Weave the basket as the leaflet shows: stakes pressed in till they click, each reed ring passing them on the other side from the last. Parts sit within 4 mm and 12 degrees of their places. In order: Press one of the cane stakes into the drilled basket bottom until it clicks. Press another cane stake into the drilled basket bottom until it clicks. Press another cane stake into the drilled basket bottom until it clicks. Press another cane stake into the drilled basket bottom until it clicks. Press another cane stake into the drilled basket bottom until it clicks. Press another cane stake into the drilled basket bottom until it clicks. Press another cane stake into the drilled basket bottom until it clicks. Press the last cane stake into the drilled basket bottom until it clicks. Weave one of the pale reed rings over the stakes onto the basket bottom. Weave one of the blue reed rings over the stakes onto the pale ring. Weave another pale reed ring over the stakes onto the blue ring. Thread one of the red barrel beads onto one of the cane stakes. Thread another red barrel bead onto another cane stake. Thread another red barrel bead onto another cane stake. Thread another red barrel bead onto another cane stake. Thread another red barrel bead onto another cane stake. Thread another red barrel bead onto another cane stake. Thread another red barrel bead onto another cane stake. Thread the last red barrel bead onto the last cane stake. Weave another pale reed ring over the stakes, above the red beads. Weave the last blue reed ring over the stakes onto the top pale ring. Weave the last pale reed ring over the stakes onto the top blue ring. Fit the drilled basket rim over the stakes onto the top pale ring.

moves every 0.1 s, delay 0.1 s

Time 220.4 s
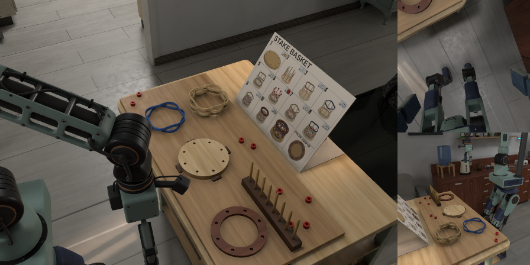C545 R475687365500600500528500404138e393585373

hold
B505502500
B516505500
B531510500
B544515500
B550517500
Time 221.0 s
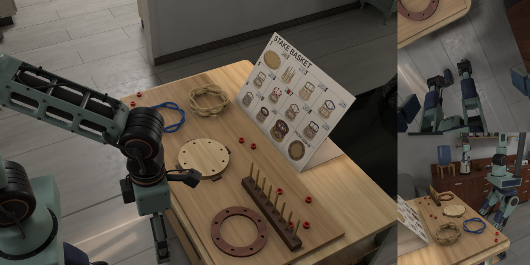C545 R482687370500600500528500404138e398585377

B551517500
B546516500
B535512500
B519507500
hold
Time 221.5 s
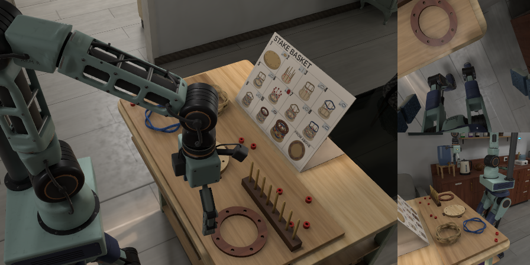C545 R503687385500600499528499404138e420585392

hold
hold
hold
hold
hold
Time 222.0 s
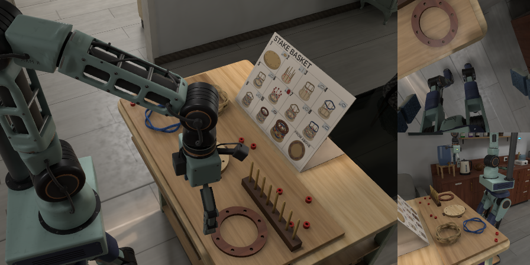C545 R503687385500600500528500404138e421585393

R504504508500505500460
R510508516500510500460
R515511524500514500460
R517513529500517500460
R518514531500518500460
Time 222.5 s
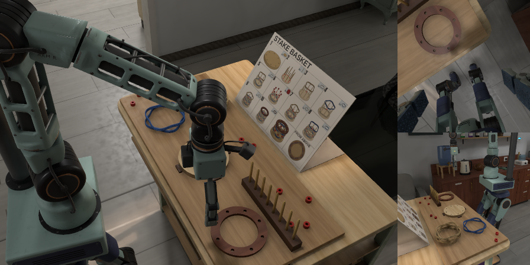C545 R507691393500600499512499401112e425585396

R518514531501518500460
R518514531501518499460
R518514531500518499460
R518514531500518500467
R518515531501519500500
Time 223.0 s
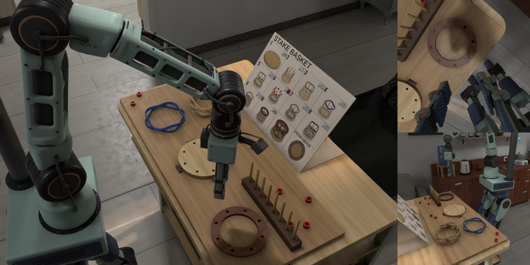C545 R517699409500600499478499403040e438587406

R518515532501519499500
R518514531501518499500
R518514531501518500500
R518514531500519500500
R518514532500519500500
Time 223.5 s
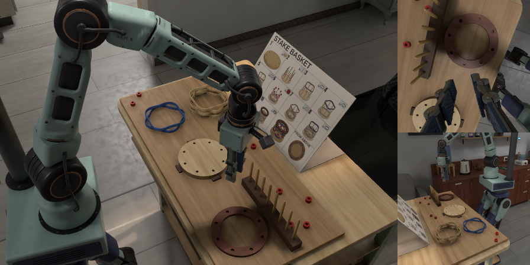C545 R527706426499600500445499416029e451591417

R518514531501518499500
R518515530501518499500
R517514530500518500500
R517514530500517500500
R516513527501516499500
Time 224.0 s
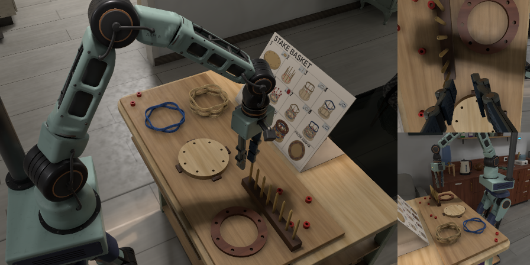C545 R537714443499600499420499440029e461599430

R512509520501513499500
R507506513501508499500e504509512
R504503506501504499500
hold
R501499500500500500500
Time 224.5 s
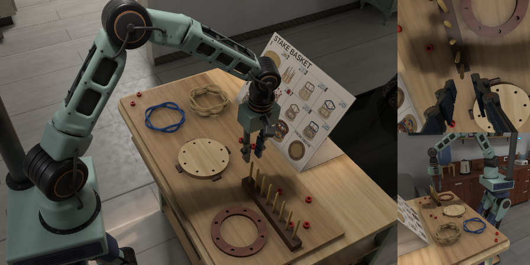C545 R542718451500600500411500455029e466606438

hold
R500500500
hold
hold
hold
R500499499
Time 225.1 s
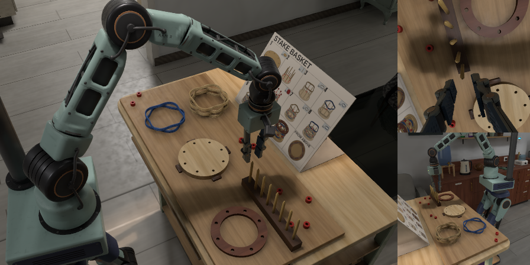C545 R542718451500600500411500455029e466606438

hold
hold
hold
R501504501
R502508501
R502515500
